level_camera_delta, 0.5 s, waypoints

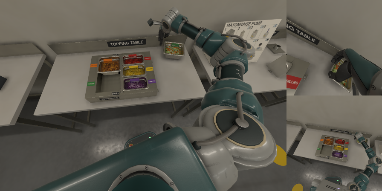R 126 454 664, -1 100 3, 5 -3 100, 32, tips 15 23 124, 24 70 125, 7 71 126, -10 40 66, -21 39 59. Base. Camera 618, 0 90 44, 100 0 0

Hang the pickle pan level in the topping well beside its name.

R630511554500513500499t500500500i500499500m500500500r500500500l500500500 B500500500
